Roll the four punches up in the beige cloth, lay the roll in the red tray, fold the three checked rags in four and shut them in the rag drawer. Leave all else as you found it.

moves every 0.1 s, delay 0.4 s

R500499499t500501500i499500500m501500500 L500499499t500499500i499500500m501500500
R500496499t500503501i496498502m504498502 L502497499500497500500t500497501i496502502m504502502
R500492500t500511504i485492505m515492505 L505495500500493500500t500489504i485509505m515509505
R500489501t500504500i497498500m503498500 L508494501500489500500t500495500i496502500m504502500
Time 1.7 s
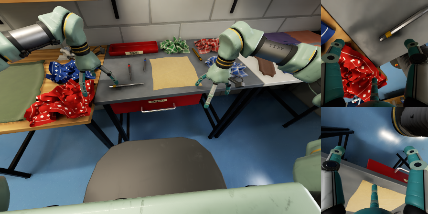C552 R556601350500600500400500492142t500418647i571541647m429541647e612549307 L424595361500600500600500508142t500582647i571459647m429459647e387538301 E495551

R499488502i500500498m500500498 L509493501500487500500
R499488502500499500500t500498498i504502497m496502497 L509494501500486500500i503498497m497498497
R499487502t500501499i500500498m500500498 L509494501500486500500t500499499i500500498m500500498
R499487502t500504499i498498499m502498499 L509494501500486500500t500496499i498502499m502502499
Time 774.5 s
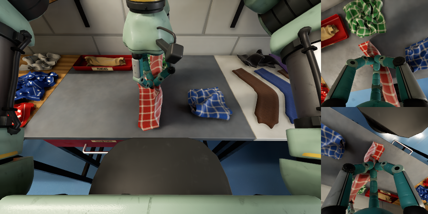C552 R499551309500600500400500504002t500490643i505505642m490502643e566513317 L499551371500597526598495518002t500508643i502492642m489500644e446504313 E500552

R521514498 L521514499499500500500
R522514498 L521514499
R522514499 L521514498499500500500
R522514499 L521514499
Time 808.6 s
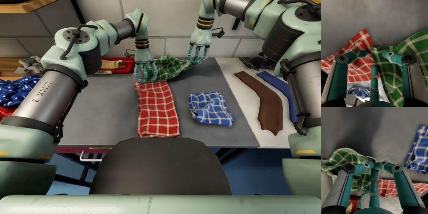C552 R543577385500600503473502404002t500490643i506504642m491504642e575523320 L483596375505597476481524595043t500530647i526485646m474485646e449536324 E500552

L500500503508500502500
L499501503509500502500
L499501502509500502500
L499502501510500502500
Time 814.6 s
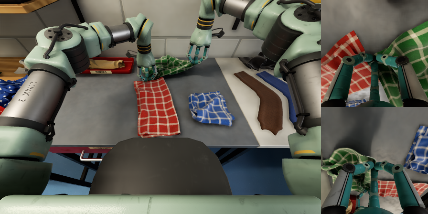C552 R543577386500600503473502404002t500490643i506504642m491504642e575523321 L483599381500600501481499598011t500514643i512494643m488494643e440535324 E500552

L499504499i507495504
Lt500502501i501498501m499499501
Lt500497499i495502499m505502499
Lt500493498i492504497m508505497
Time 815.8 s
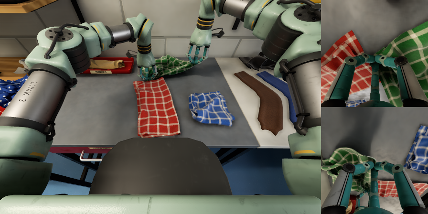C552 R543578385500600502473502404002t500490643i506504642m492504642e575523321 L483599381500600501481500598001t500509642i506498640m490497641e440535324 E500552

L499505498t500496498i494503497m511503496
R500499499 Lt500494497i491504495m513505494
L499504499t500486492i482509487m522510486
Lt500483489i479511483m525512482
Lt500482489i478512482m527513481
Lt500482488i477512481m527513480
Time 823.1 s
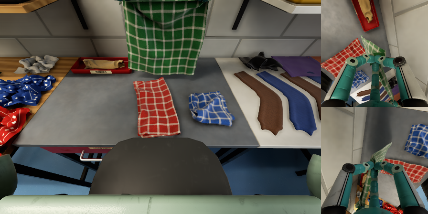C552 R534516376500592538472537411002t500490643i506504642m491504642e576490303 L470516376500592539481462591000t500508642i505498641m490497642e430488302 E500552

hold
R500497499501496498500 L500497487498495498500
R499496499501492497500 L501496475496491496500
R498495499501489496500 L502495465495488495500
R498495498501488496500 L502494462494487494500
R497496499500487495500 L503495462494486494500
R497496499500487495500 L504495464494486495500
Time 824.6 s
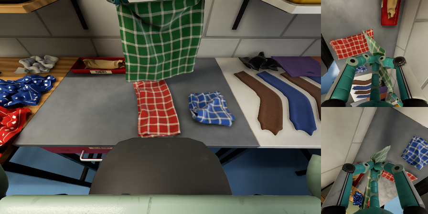C552 R532514376498592539504539408002t500490643i506504642m491504642e574488303 L473514352501597526448478582000t500508642i505498641m490497642e423483294 E500552

R493498500501485495500 L515498469494485498500
R492498500502485495500 L517498470494485498500
R491499500502485496500 L518498471494485498500
R491499500502485496500 L518498472494485498500e511500504
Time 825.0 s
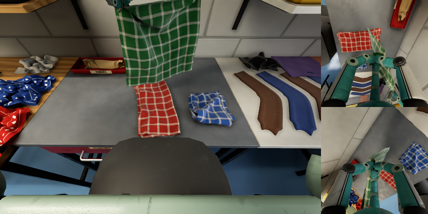C552 R530514377497592540521539411002t500490643i506504642m491504642e572488303 L477514342501598520435485574000t500508642i505498641m490497642e422481292 E500552

R490499500501485495500 L519498473494485498500
R490498500501485495500 L519499474495485499500
R489499500501485495500 L520499476495486499500
R490499500502485495500 L520499478496486499500
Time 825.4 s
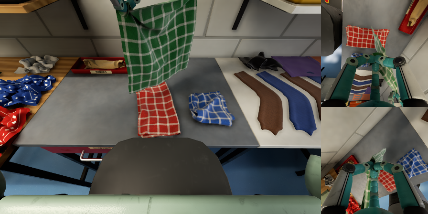C552 R527513377494591540538539417002t500490643i505504642m491504642e571488303 L482514332500599514422491563000t500508642i505498641m490497642e425480292 E500552

R490499499502485495500 L521499481496486499500
R489499499502485495500 L521499482496486499500
R487499499501485495500 L521499483496485499500
R486499498501485495500 L521500484497485500500
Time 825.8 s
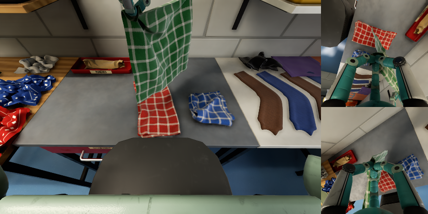C552 R524513377493591540554538425002t500490643i505504642m491504642e569488304 L489513324500600509413496549000t500508642i505498641m490498642e429479293 E500552

R485499498501486495500 L522500485497485500500
R485499497502486495500 L523500485498486500500
R484499496502485495500 L524499486498486499500
R484500496502485495500 L524499487498486499500
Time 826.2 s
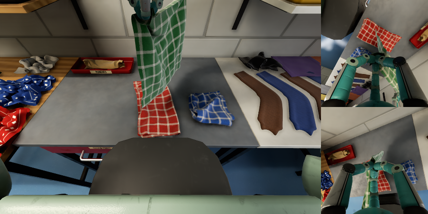C552 R520513377491591540568535436002t500490643i505503642m491504642e566488304 L496513319500600504406498534000t500508642i504498641m490498642e435479294 E500552

R483500496501485495500 L525500489498485500500
R484500496501486495500 L524500491498486500500
R488499496501490497500 L517500493498490500500
R493499497t500521487
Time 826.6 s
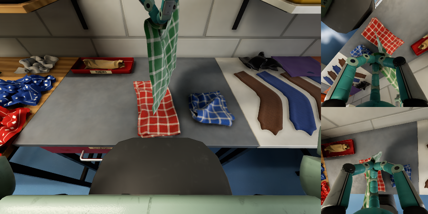C552 R515513377490591540580532449002t500490643i505503642m491504642e563488304 L503514315500600502402499518000t500508642i504498641m490498642e441479294 E500552

L503499497
hold
Rm527486479
R500499500500500500500t500521486i477486480
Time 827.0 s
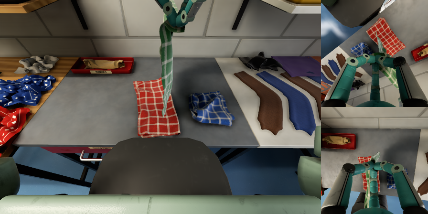C552 R510514376488591539588528461001t500490643i505503642m491503642e560488305 L510514312499600500400499504000t500508642i504498641m489498642e447479295 E500552

L499499498500500500500
hold
hold
hold
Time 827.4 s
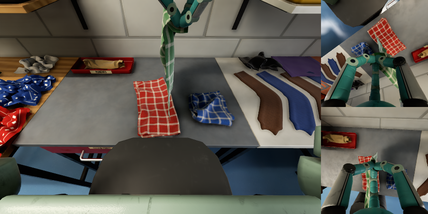C552 R510514376488591539588528462001t500490644i505504642m491504642e560488305 L511514312500600499400500503000t500508642i504498641m489498642e448479295 E500552

B493505500
B482514500
B473520500
B473520500
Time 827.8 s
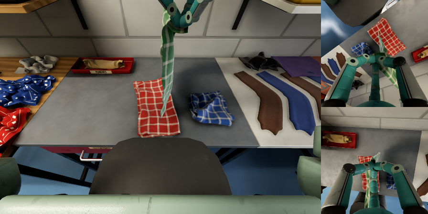C552 R510514376488591539588528462001t500490644i505503642m491504642e560488305 L511514312500600499400500503000t500508642i504498641m489498642e448479295 E500552

L496497495 B482514500
B494509500
B501515499
B503529499
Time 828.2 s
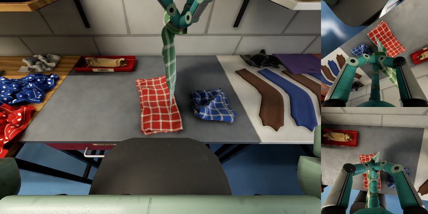C552 R504519371488591539588528461001t500490644i505503642m491504642e553493298 L505519307499600499400500504000t500508642i504498641m489498642e440483289 E500552

B503544499
B502553500
B501557499
B502554499
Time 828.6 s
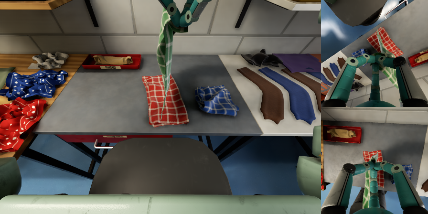C552 R510519380487591539588528461001t500490644i505503642m491504642e555493308 L511519316499600499400499504000t500508642i504498641m489498642e443484299 E500552

B502546499
B502532499
B501516500
hold
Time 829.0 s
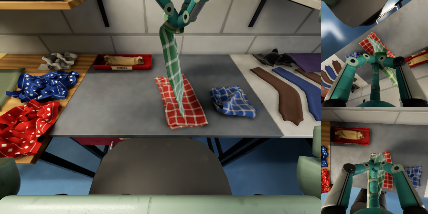C552 R502517377489591540588527461001t500490644i505503642m491504642e550492306 L502517314500600499400500505000t500508642i504498641m489498642e437482298 E500552

hold
hold
R498499499
hold
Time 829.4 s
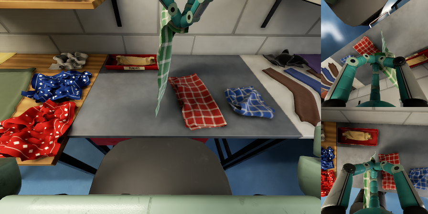C552 R514520377489591539588527461001t500490644i505503642m491504642e565494304 L514520313500600499400500504000t500508642i504498641m489498642e452484296 E500552

hold
hold
hold
R501499498500500500500 L500499498
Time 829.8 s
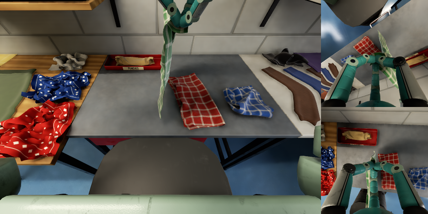C551 R510518376488591539588528462001t500490644i505503642m491504642e560492305 L511518313500600499400500503000t500508642i504498641m489498642e447483296 E500552

hold
L499499499
hold
hold
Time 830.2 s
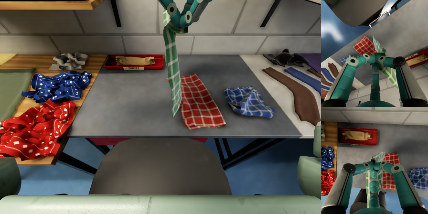C551 R511518376488591539588528462001t500490644i505503642m491504643e561492305 L512518313500600499400500503000t500508642i504498641m489498642e448483296 E500552

hold
hold
hold
hold
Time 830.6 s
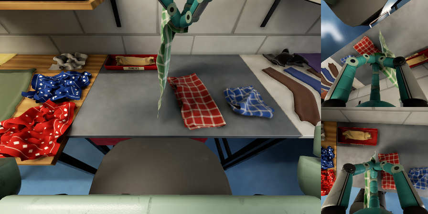C551 R511518376488591539588528462001t500490644i505503642m491504643e561492305 L512518313500600499400500503000t500508642i504498641m489498642e448483296 E500552

hold
hold
hold
hold
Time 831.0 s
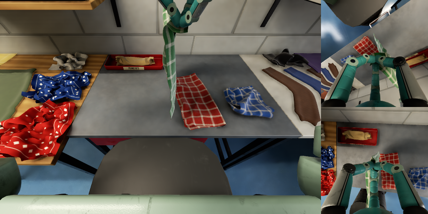C551 R511518376488591539588528462001t500490644i505503642m491504643e561492305 L511518313500600499400500504000t500508642i504498641m489498642e448483296 E500552

hold
hold
hold
hold
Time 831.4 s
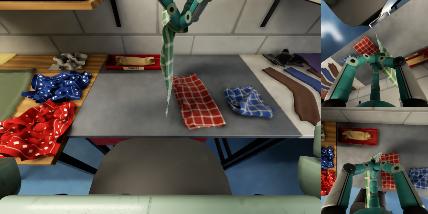C551 R511518376488591539588528462001t500490644i505503642m491504643e561492305 L511518313500600499400500504000t500508642i504498641m489498642e448483296 E500552

hold
hold
hold
hold
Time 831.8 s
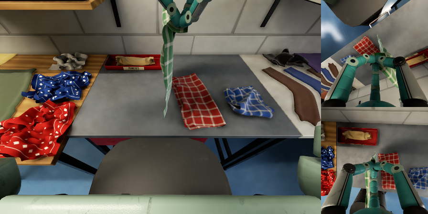C551 R511518376488591539588528462001t500490644i505503642m491504643e561492305 L511518313500600499400500504000t500508642i504498641m489498642e448483296 E500552

hold
hold
hold
hold
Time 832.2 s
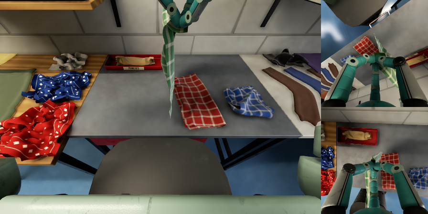C551 R511518376488591539588528462001t500490644i505503642m491504643e561492305 L511518313500600499400500504000t500508642i504498641m489498642e448483296 E500552

hold
hold
hold
hold
